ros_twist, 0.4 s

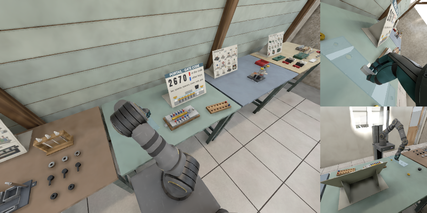R 500 -36 96, 0 0 -100, 13 -99 0, 9, tips 11 29 104, 20 51 105, 5 50 106. Base. Camera 9 120 762, 59 -33 -74, -49 -87 0

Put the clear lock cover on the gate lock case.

twist: {linear: {x: -0.034, y: -0.095, z: 0.005}, angular: {x: 0.00, y: -0.01, z: -0.73}}
gripper: {position: 0.000}
thumb: {thumb_x: 0.000, thumb_y: 0.000, thumb_z: 0.000}
index: {index_x: 0.000, index_y: 0.000, index_z: 0.000}
middle: {middle_x: 0.000, middle_y: 0.000, middle_z: 0.000}
cmd_vel: {linear: {x: 0.000, y: 0.000}, angular: {z: 0.000}}
